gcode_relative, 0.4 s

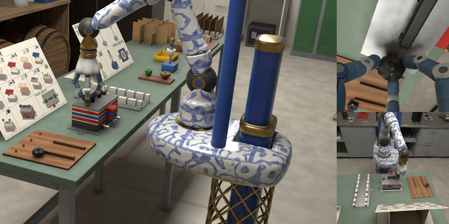R 450 125 989, 0 -1 -100, -100 9 0, 36, tips 0 -28 147, 21 12 147, -21 13 147. Base. Camera -324 1637 1635, 27 -89 -38, -94 -32 8

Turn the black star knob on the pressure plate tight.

G91 G1 X0.8 Y-0.4 Z-1.9 A0.1 B0.0 C-17.9 S16.0
M100 (thumb) 0.0 18.1 -5.8
M100 (index) -15.0 -8.8 -8.1
M100 (middle) 20.1 -12.1 -9.5
